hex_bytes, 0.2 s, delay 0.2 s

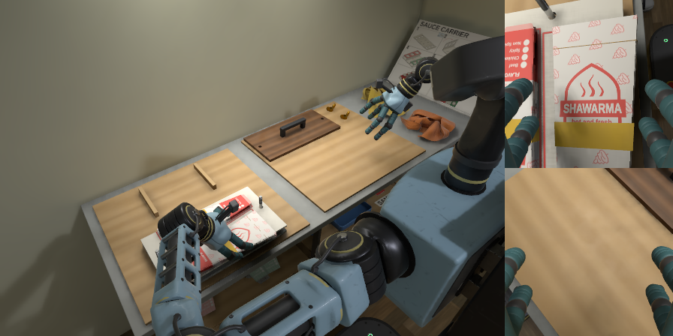R 359 601 929, -57 82 6, 10 0 100, 103, tips 19 -60 131, 19 59 131, -19 60 131, -19 -60 131. L -76 681 551, 38 77 50, 56 24 -80, 92, tips 19 54 131, 19 -54 132, -19 -53 132, -19 54 131. Base. Camera 1562, -2 64 77, 100 4 0

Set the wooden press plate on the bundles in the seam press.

8008008008008008001318008008008008008008008008008008008007EE7A98178077FD8082D3800800800800800800800800800800800800800800800
